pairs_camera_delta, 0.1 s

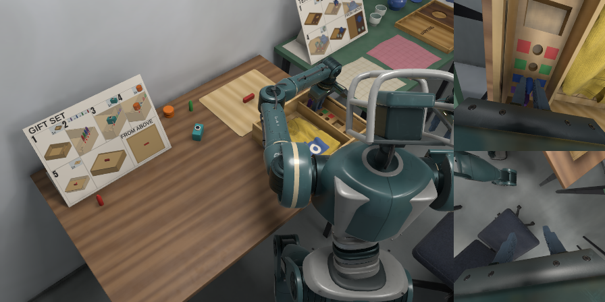R 709 -54 1353, 0 64 77, -25 -74 62, 55. L 361 -179 1624, -7 58 81, -77 49 -41, 15. Base. Camera 1172, 1 -64 -76

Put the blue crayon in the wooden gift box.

L: position x=+0 y=+0 z=+0 grip=+11 | base forward=+0 left=+0 turn_left=+0.0
